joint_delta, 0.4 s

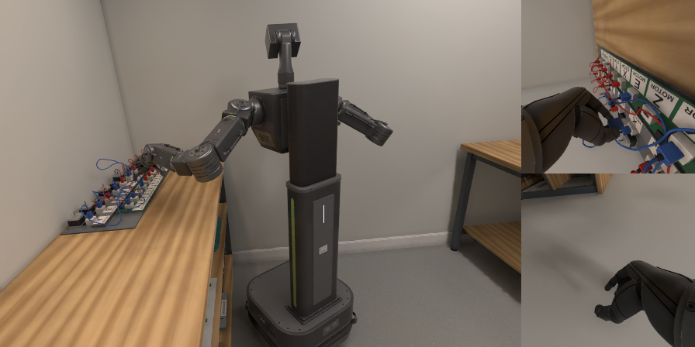R joints -49 38 61 133 68 -48 -58, 344 -496 138, 51 -52 -68, 78 61 12, 17, tips 13 19 104, 13 60 105, 5 36 62, -8 34 55, -18 33 50. L joints 114 135 -119 122 58 -30 -50, 329 575 100, 41 66 -63, -86 52 -1, 7, tips 12 -25 105, 13 -51 106, 6 -37 56, -9 -35 49, -18 -34 45. Torso joints 688. Base. Camera -950 780 526, 79 -50 -36, -55 -83 -6

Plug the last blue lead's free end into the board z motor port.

R500499499500499501499499t500500500i500500500m500500500r500500500l501500499 L521504441474468535497493t501494499i501506499m500500499r500499499l500500500 B500500500
